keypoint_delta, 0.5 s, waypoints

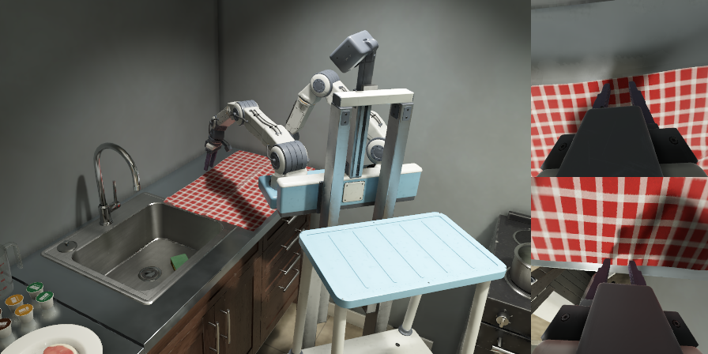R 120 938 1738, 0 100 0, 48 0 88, 34. L -248 934 1934, -24 96 13, 47 0 88, 34. Camera 1886, 1 45 89, 100 -3 0

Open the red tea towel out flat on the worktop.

R498526496 L495527500
